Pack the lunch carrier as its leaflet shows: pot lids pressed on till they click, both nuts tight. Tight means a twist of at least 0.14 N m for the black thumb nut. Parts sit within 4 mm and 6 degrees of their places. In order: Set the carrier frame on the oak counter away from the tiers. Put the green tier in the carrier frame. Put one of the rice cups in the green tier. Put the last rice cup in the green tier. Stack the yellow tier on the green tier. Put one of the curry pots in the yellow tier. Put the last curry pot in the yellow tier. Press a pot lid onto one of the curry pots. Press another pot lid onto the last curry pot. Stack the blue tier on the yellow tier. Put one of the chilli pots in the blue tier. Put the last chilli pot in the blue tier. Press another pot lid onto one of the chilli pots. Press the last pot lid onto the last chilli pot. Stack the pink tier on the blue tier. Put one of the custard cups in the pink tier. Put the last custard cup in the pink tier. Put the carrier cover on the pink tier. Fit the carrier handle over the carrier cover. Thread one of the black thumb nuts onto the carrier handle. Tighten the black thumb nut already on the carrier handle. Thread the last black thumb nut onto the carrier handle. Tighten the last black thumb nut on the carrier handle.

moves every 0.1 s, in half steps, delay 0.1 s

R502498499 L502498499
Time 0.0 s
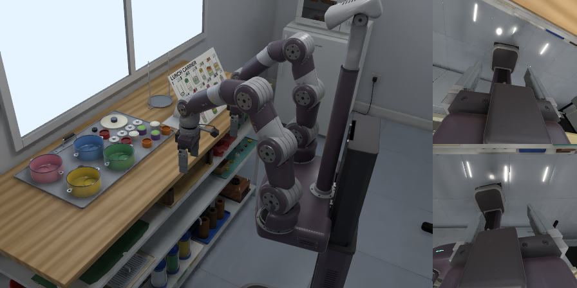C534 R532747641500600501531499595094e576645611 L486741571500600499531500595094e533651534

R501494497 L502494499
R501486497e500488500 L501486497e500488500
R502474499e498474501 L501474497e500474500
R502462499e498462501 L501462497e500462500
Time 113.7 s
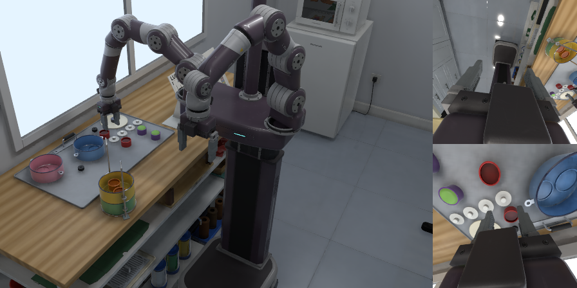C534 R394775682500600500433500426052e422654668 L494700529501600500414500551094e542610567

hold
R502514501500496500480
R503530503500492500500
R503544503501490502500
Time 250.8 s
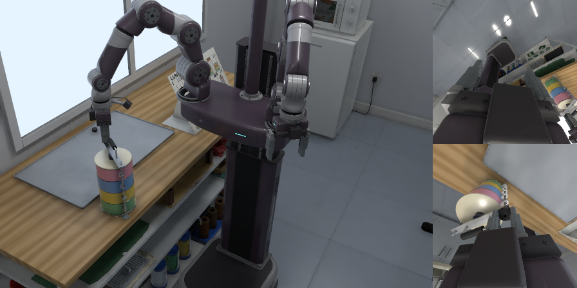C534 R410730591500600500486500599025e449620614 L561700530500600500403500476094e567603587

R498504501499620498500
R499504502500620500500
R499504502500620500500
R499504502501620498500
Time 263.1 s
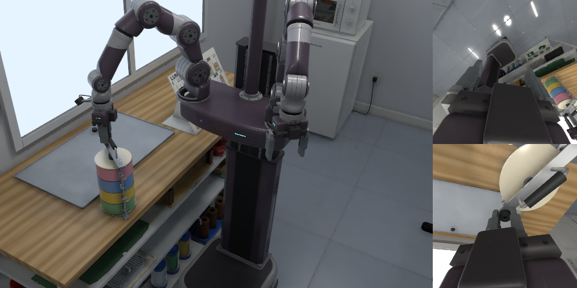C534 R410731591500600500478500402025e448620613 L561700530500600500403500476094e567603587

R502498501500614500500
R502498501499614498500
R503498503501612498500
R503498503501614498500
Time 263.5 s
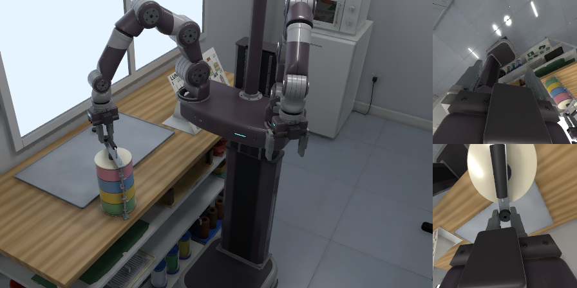C534 R410731590500600500413500451025e448620613 L561700530500600500403500476094e567603587

R503498503501614498500
R503498503501612498500
R503498503501612498500
R505498503499614498500
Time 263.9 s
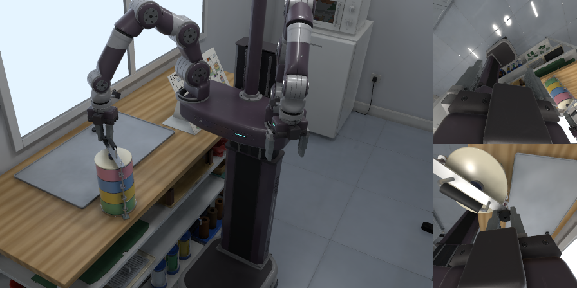C534 R409731590500600500405500532025e448620613 L561700530500600500403500476094e567603587

R505498503499614498500
R505498503501612498500
R504498501501612498500
R504500501499614498500
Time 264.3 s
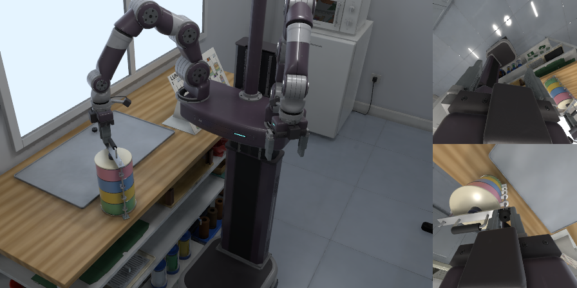C534 R409731591500600500461500592025e448620613 L560700530500600500403500476094e567603587

R504500501500614500500
R504500501502614499500
R504500501499614498500
R504500501499612498500
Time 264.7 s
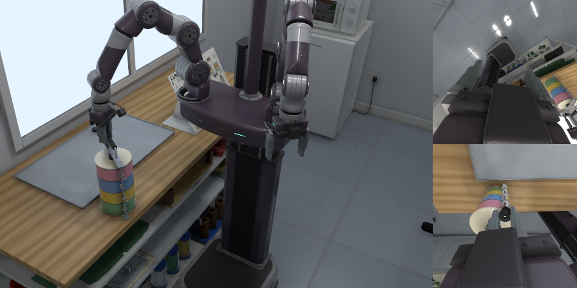C534 R409731591500600500543500590025e448620613 L561700530500600500403500476094e567603587

R504500501499612498500
R504500499501612498500
R504500499501614498500
R504500499500614500500
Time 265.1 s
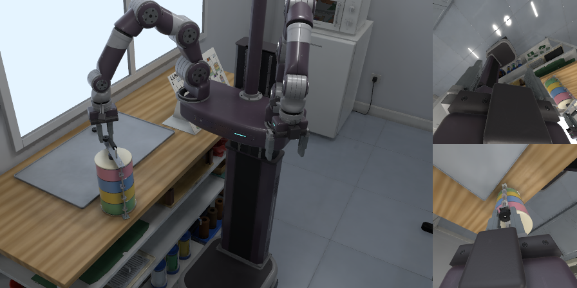C534 R410731591500600499596500529025e448620613 L561700530500600500403500476094e567603587

R502500499500614500500
R502500499501612498500
R502500499501606498500
R502500499500566500500
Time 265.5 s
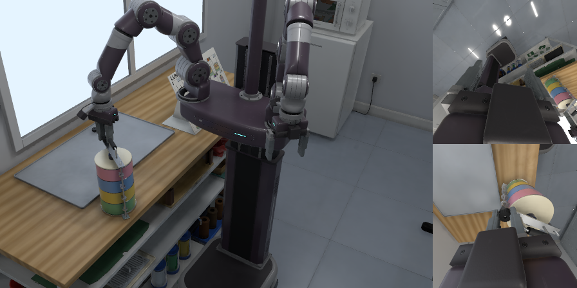C534 R410731591500600500586500448025e448620613 L561700530500600500403500476094e567603587

R502500499500526500500
R502498499500504500500
hold
R502498499500492500515
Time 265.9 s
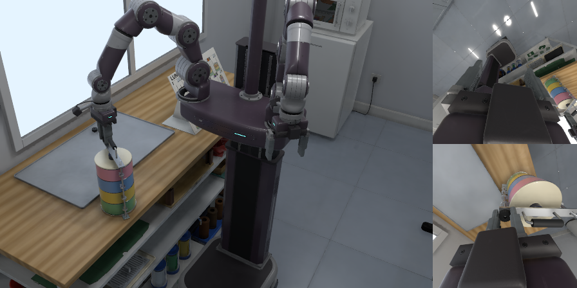C534 R410731591500600500566500425025e448620613 L561700530500600500403500476094e567603587

R502498499498452501509
R502498499498410501500
R502500501500392500500
R501500502500388500500
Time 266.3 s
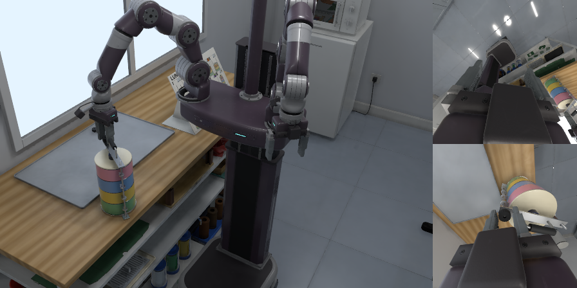C534 R410731590500600499587500452034e448620613 L561700530500600500403500476094e567603587

R501498502498386501500
R501498502498386501500
R502498501499386502500
R502498499501388502500
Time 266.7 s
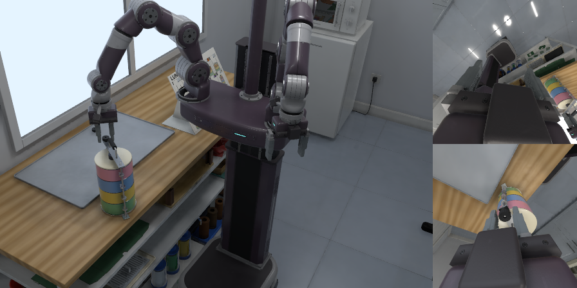C534 R410731591501600500594500533034e448620613 L561700530500600500403500476094e567603587

R502498501500388500500
R501498502500386500500
R501500502498386501500
R502500499498388501500
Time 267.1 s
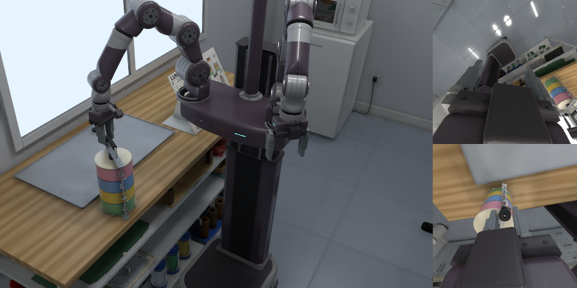C534 R410731591500600500539500592034e448620613 L561700530500600500403500476094e567603587

R502498501500388500500
R501498502501388502500
R500498500501386502500
R502498499500388500500
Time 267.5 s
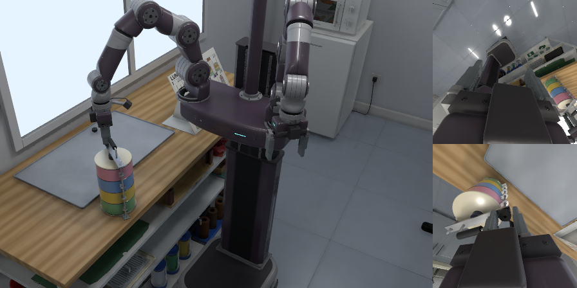C534 R410731591500600500457500590034e448620613 L561700530500600500403500476094e567603587

R502498501500388500500
R501498502498386501500
R501498502498386501500
R501498502499386502500
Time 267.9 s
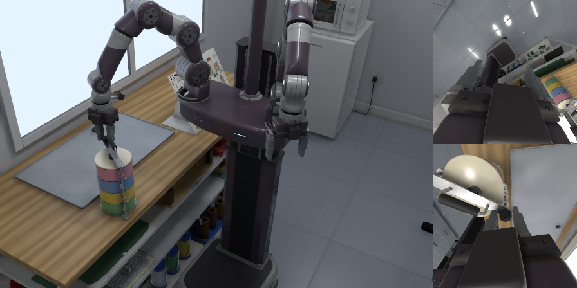C534 R410731591500600500404500529034e448620613 L561700530500600500403500476094e567603587

R502500501501388502500
R502500499501386502500
R502498499500386500500
R501498502498388501500
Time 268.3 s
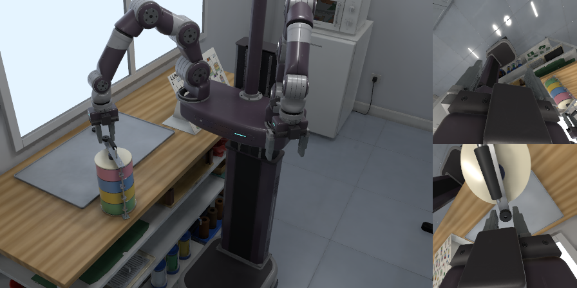C534 R410731591500600500415500447034e448620613 L561700530500600500403500476094e567603587

R501498502498388501500
R502498501499386502500
R502498499499386502500
R502498501500396500500
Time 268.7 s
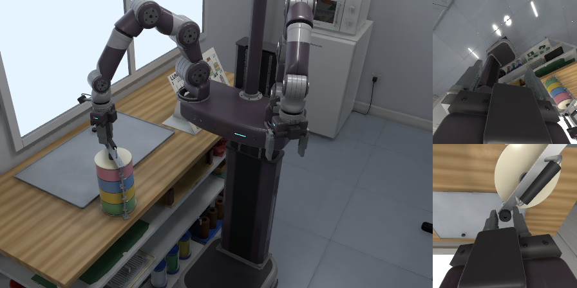C534 R410731591500600500482500402034e448620613 L561700530500600500403500476094e567603587

R501498502500434500500
hold
R500500500500496500500
R502500501500500500500
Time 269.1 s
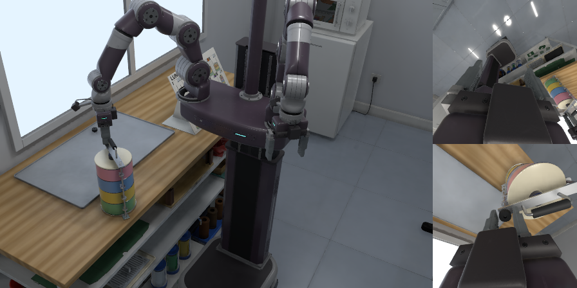C534 R410731591500600500532500405034e448620613 L561700530500600500403500476094e567603587

R502498501
R502498501500508500488
R502498501500548500500
R502498499500590500500
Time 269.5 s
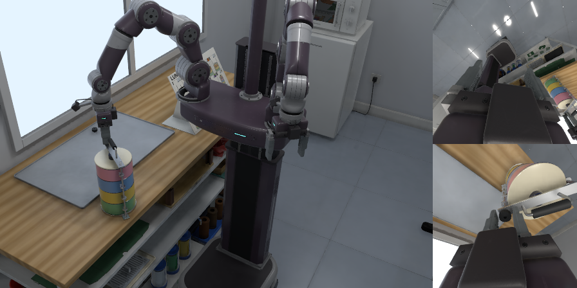C534 R410731591500600500530500405029e448620613 L561700530500600500403500476094e567603587

R502498501500610500500
R502498501500612500500
R502498501502614499500
R502498501501614498500
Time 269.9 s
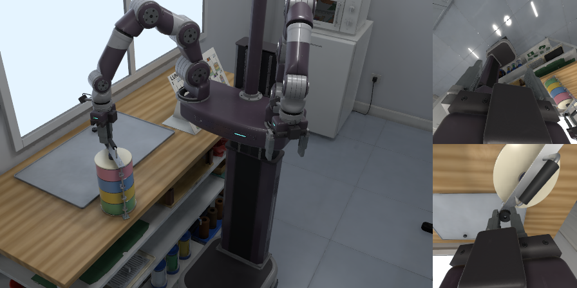C534 R410731591499600499459499409025e448620613 L561700530500600500403500476094e567603587

R502498501499612498500
R503498503500612500500
R503498503501614498500
R503498503501614498500
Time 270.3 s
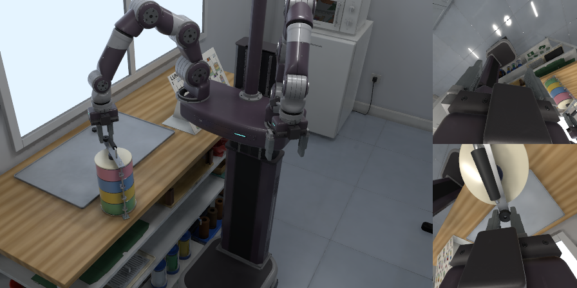C534 R410731590499600500405499469025e448620613 L561700530500600500403500476094e567603587

R502498501501612498500
R502498501499612498500
R503498503500614500500
R505498503502614499500
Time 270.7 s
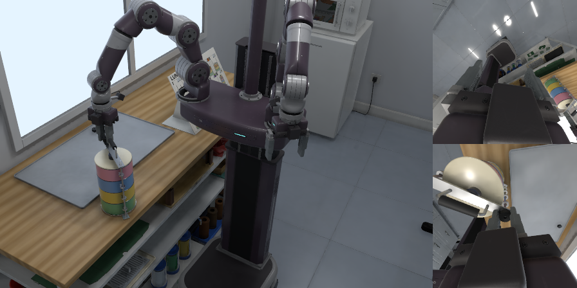C534 R410731591500600500414500550025e448620613 L560700530500600500403500476094e567603587

R504498501501614498500
R504498501499614498500
R504498501499612498500
R504498501499612498500
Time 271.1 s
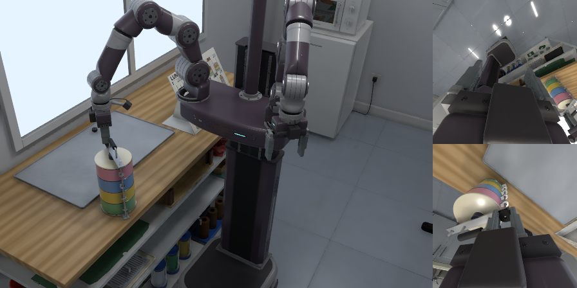C534 R409732591500600500481500598025e448620613 L560700530500600500403500476094e567603587

R504498501499614498500
R504498499499614498500
R504498499499614498500
R504498499500614500500
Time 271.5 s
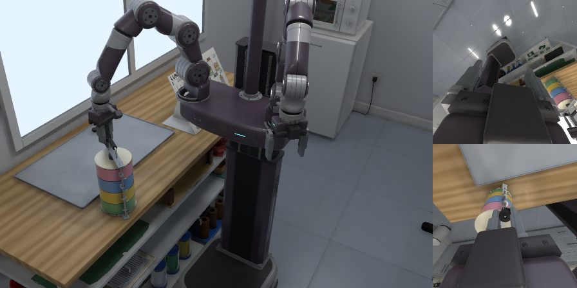C534 R410732591500600500560500580025e448620613 L560700530500600500403500476094e567603587

R504498499502612499500
R504498499501612498500
R504498499499614498500
R503498497500614500497
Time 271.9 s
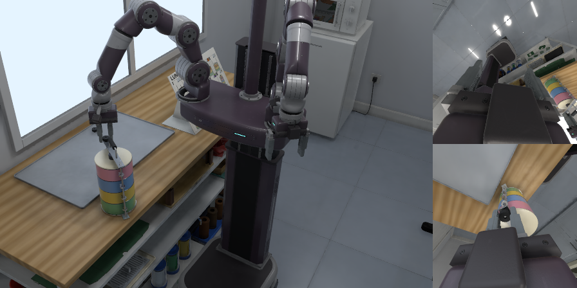C534 R410732591500600500600500509025e448620613 L561700530500600500403500476094e567603587

R501498498500612500500
R501498498499606498500
R501498498499566498500
R501498498500524500500
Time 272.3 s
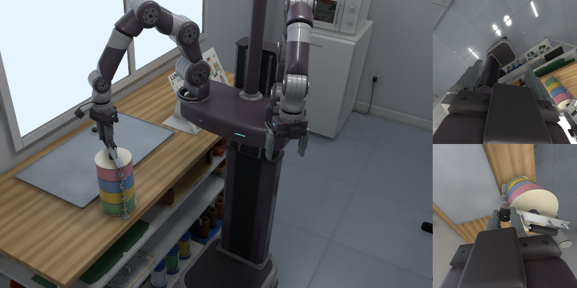C534 R410732591500600500575500433025e448620613 L561700530500600500403500476094e567603587

R502498499500504500500
hold
hold
hold
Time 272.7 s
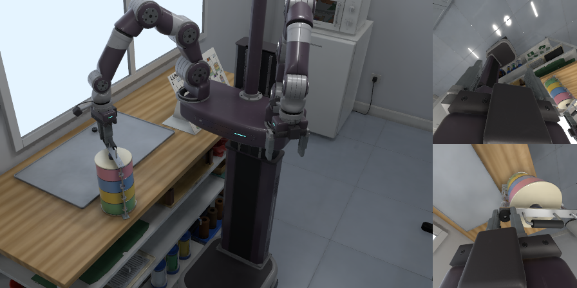C534 R410732591500600500567500425025e448620613 L561700530500600500403500476094e567603587

R501498498500454500509
R501498498498410501500
R502498499498394501500
R502500501501392502500
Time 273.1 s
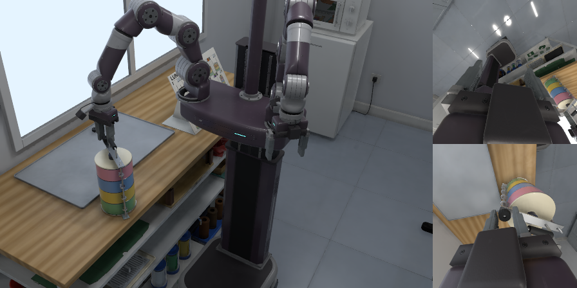C534 R410732590500600499591500459034e448620613 L561700530500600500403500476094e567603587

R501500502501392502500
R501498502500392500500
R501498502500394500500
R502498501498394501500
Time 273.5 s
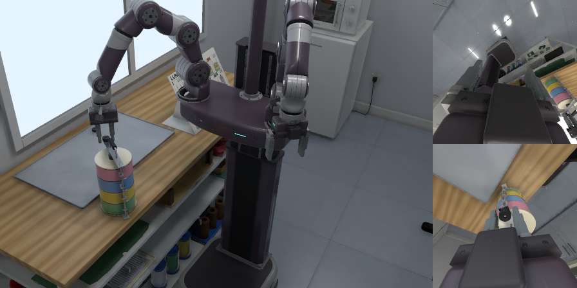C534 R410732591500600500593500537034e448620613 L561700530500600500403500476094e567603587

R502498501498392501500
R502498501500392500500
R500498500501392502500
R500498500501394502500
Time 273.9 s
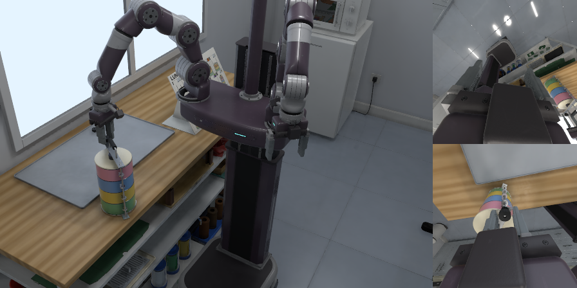C534 R410732591500600500538500592034e448620613 L561700530500600500403500476094e567603587

R502500501500394500500
R502500501500392500500
R501498502498392501500
R500498500498392501500
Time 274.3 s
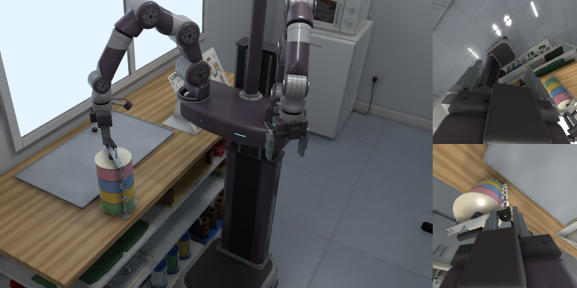C534 R410732591500600500460500592034e448620613 L561700530500600500403500476094e567603587

R502498501501394502500
R502498501501400502500
R502498499500436500500
R500498500500476500500
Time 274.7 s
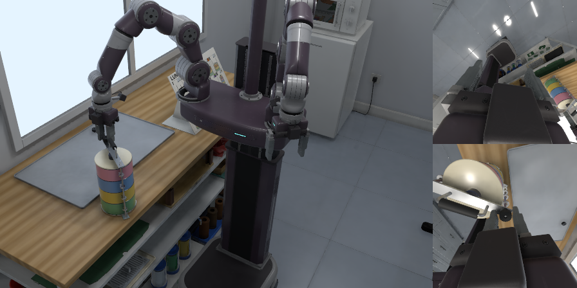C534 R410732591500600500409500541034e448620613 L561700530500600500403500476094e567603587

hold
hold
hold
hold
R502498501500548500487
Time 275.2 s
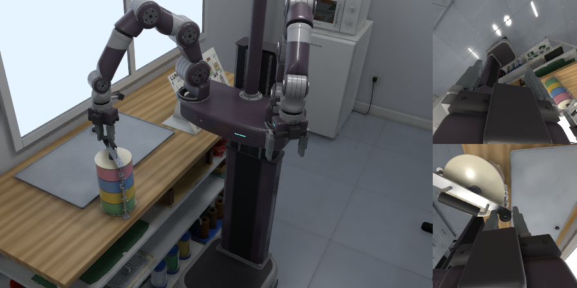C534 R410732591500600500407500537034e448620613 L561700530500600500403500476094e567603587

R501498502500594500500
R501498502500614500500
R502498501499616498500
R502498501499614498500
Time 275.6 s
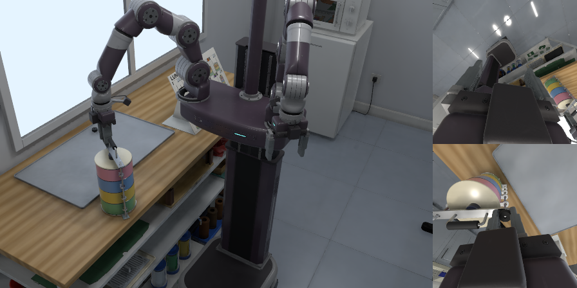C534 R410732591500600500449500586025e448620613 L561700530500600500403500476094e567603587

R502498501499614498495
R502500499500614500500
R502500499499614498500
R502500499499616498500
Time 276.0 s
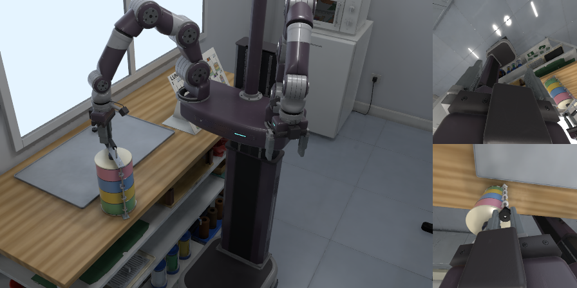C534 R410732591499600500530500595025e448620613 L561700530500600500403500476094e567603587

R502500499499612498500
R502500499500594500500
R502498499500576500500
R502498499499568498500
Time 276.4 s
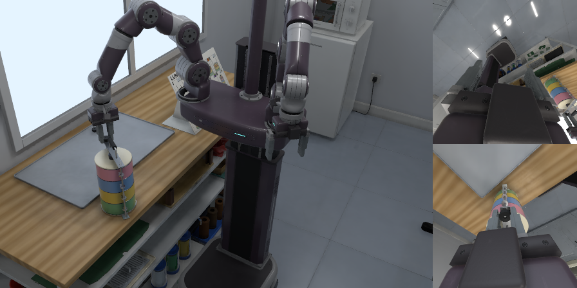C534 R410732591500600500587501549025e448620613 L561700530500600500403500476094e567603587

R500498500499566498500
R501500502500566500500
R502500501500562500500
R502498499500540500500
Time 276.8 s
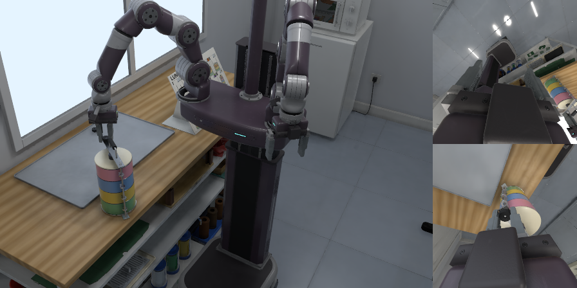C534 R410732591500600499600500503025e448620613 L561700530500600500403500476094e567603587

hold
R501498502500504500500
hold
R502498501500502500514
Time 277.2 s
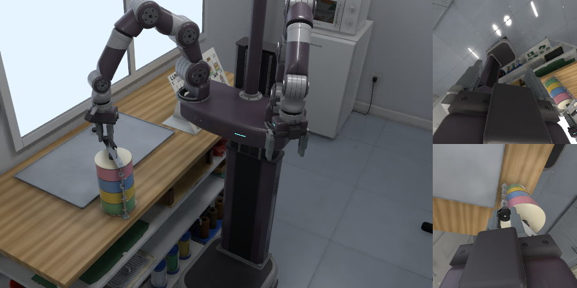C534 R410732591500600499600500491025e448620613 L561700530500600500403500476094e567603587

hold
hold
hold
R500496500
R500478500
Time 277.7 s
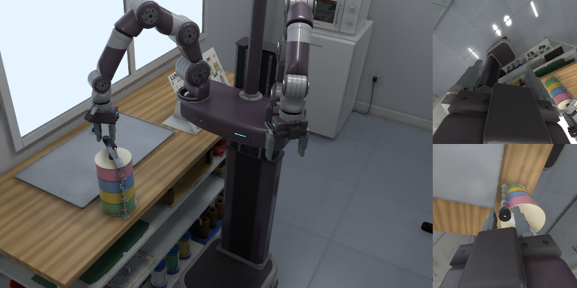C534 R410732591500600499600500490039e448620613 L561700530500600500403500476094e567603587

R501458502
R500442506500496500500
R498444515502492499500
R489476536502482499500
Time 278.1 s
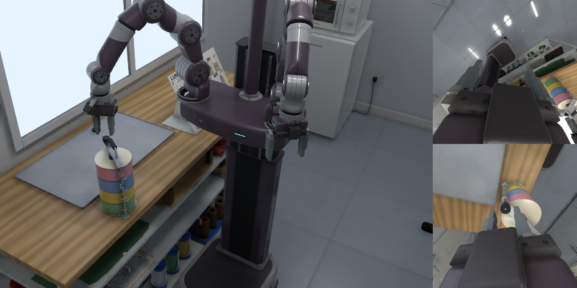C534 R409722591500600499600500492039e452616616 L561700530500600500403500476094e567603587

R479514558500472500500
R472536572500466500500
R470540577501462502500
R470540579501462502500
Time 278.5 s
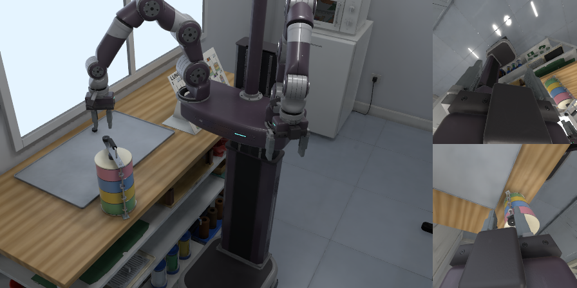C534 R405725604500600500599500513039e450616620 L561700530500600500403500476094e567603587

R473540580502462501500
R474538578502462501500
R472540578501462502500
R470540579501462502500
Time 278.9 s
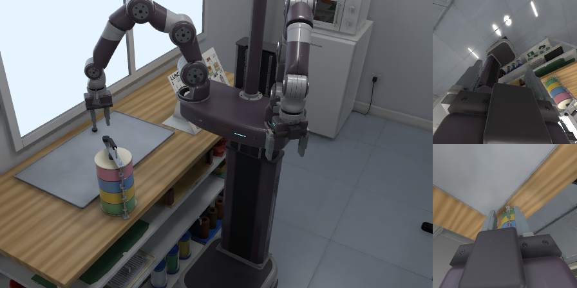C534 R399734620500600500592500540039e442621627 L561700530500600500403500476094e567603587

R470540579501462502500
R472538576502460501500
R472538576502460501500
R472540578501462502500
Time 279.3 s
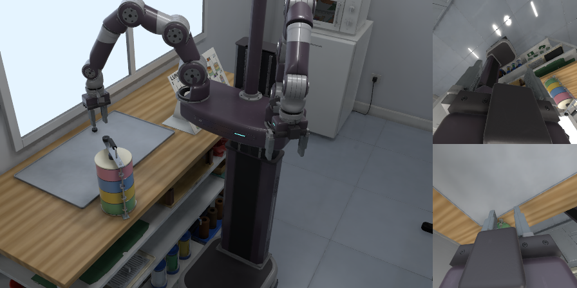C534 R393743637501600500577500564039e434627635 L561700530500600500403500476094e567603587

R472540578501462502500
R472538576501462502500
R472538576503462503500
R472538576503462503500
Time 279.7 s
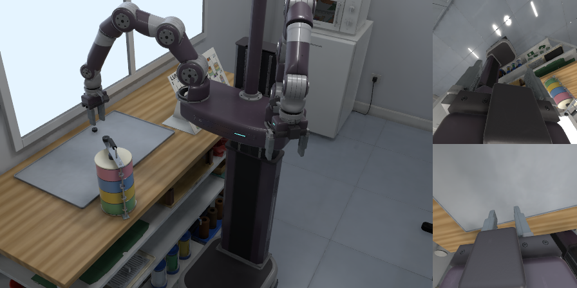C534 R387751654501600499556500583039e427636645 L561700530500600500403500476094e567603587

R472540576501462502500
R472540576501462502500
R470540579502462501500
R470538579502462501500
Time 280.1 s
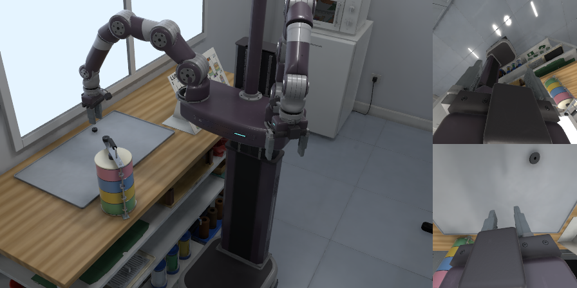C534 R381760670501600499530501595039e422646656 L560700530500600500403500476094e567603587

R472538576501462504500
R472538576501462504500
R472538576502462501500
R475534567502466501500
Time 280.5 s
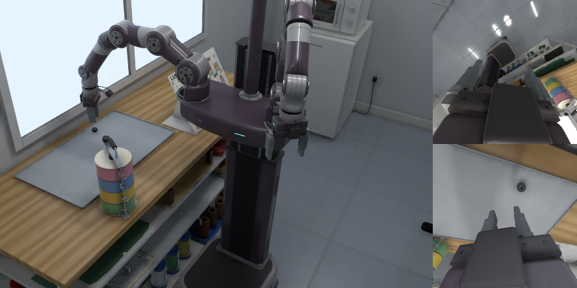C534 R375768687501600499503501600039e419659666 L561700530500600500403500476094e567603587

R478530556501472502500
R486520539501480504500
R492512525503488503500
R496504509502494501500
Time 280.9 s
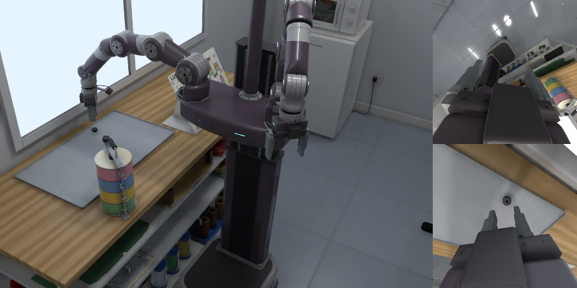C534 R371774698500600499485501599039e418672672 L560700531500600500403500476094e567603587

hold
hold
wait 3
R499498498
hold
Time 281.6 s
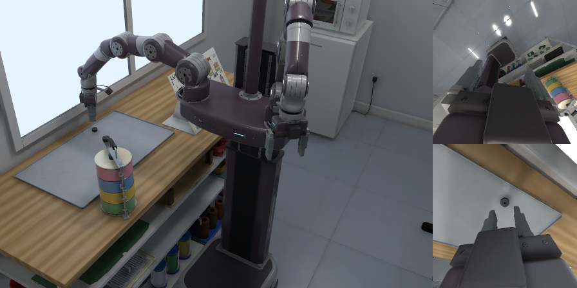C534 R370775698500600500483500599039e418673672 L561700531500600500403500476094e567603587

hold
hold
R502514499500500500503
R504532499
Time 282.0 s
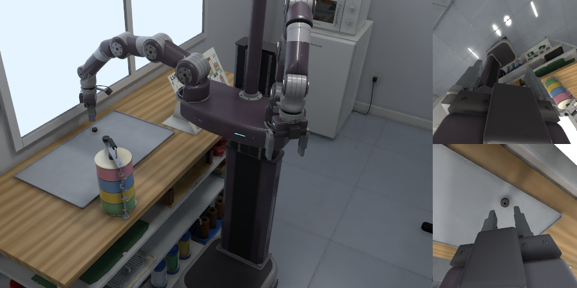C534 R370776698500600500483500599042e418675672 L561700530500600500403500476094e567603587

R504546499501498502500
R504550499
R504548499
R502540499
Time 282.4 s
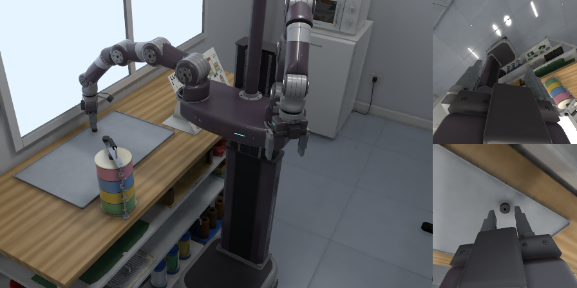C534 R371785698500600500482500598042e418681673 L561700531500600500403500476094e567603587

R502528499
R502516499
hold
R501500498
